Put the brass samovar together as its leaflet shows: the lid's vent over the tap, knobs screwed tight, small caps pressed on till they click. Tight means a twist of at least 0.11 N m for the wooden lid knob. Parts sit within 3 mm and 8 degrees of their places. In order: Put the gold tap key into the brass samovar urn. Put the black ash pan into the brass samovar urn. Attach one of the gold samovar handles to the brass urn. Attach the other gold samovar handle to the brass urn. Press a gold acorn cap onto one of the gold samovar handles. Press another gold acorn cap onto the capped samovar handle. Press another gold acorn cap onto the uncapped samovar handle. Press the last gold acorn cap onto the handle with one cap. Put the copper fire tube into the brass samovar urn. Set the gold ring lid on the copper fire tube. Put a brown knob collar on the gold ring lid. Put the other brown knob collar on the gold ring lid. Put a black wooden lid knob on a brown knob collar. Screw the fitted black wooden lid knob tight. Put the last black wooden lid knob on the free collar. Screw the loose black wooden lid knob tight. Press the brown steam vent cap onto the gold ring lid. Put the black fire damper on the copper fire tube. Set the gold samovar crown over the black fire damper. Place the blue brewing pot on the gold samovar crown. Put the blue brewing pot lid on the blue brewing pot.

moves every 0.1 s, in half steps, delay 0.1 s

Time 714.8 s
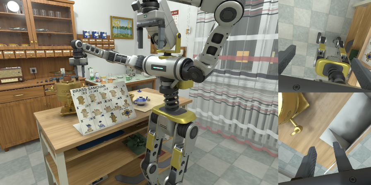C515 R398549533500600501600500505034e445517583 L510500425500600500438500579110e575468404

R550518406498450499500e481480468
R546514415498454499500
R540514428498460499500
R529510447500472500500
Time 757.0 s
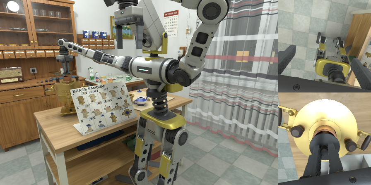C515 R357545572500600500564500577015e424516566 L490500408500600500438500578110e555468387

R500516500
R500512500
R500510500
R500510500
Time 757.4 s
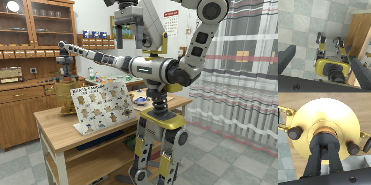C515 R357549572500600500564500577015e425518567 L490500408500600500438500578110e555468387

R500510500
R500508500
hold
hold
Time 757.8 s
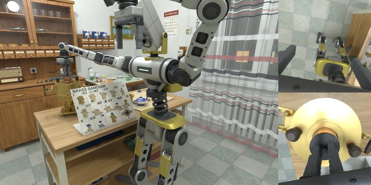C515 R357551572500600500564500577015e426519568 L490500408500600500438500578110e555468387

R500500500
hold
R502500501
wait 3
R500500500500500500513
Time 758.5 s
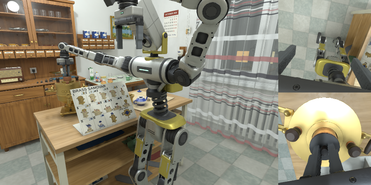C515 R357551572500600500564500577015e426519568 L490500408500600500438500578110e555468387

hold
hold
hold
R500492500
R500478500
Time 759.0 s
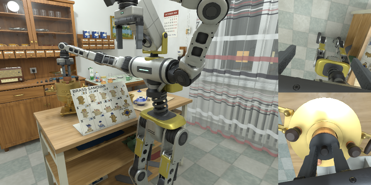C515 R357551572500600500564500577028e426519568 L490500408500600500438500578110e555468387

R501458494
R503440484
R507450464504502502500
R512484438508506508500
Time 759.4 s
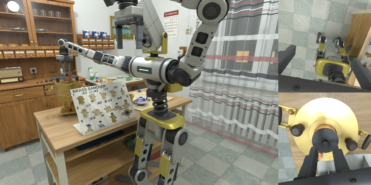C515 R358541569499600500564501577028e424515565 L490500408500600500438500578110e555468387

R515518419509508510540
R518540414509510510540
R517550411508508508540
R517552411508508508540
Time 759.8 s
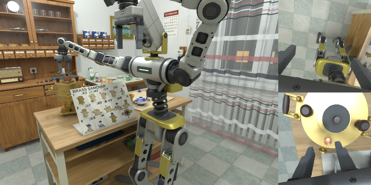C515 R360544555493600506568500574056e427520569 L490500408500600500438500578110e555468387

R517550411507508509540e501502498
R518550412507508509514e496494494
R518550414508506508500e487496486
R516552413508506508500e482496477
